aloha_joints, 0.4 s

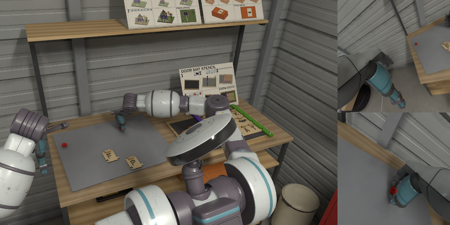R joints 133 23 -98 83 63 -70 69, 920 16 29, 0 0 -100, 100 -3 0, 34, tips 21 30 153, 30 85 154, 6 85 154. L joints 28 85 61 130 90 -110 46, 455 476 303, 0 1 -100, -97 -26 0, 119, tips 21 14 152, 30 -130 154, 6 -130 154. Torso joints 282. Base. Camera -449 439 1021, 75 -40 -53, -44 -90 6
[0.490, 1.484, 1.058, 2.263, 1.570, -1.925, 0.804, 1.00, 0.021, 0.014, 0.152, 0.030, -0.130, 0.154, 0.006, -0.130, 0.154, 2.326, 0.397, -1.712, 1.451, 1.101, -1.215, 1.203, 0.29, 0.021, 0.030, 0.153, 0.030, 0.085, 0.154, 0.006, 0.085, 0.154, 0.282, 0.000, 0.000, 0.000]

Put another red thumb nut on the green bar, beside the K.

[0.490, 1.485, 1.058, 2.263, 1.570, -1.925, 0.804, 1.00, 0.021, 0.014, 0.152, 0.030, -0.130, 0.154, 0.006, -0.130, 0.154, 2.326, 0.398, -1.712, 1.452, 1.100, -1.214, 1.203, 0.17, 0.021, 0.039, 0.153, 0.030, 0.077, 0.154, 0.006, 0.077, 0.154, 0.282, 0.000, 0.000, 0.000]
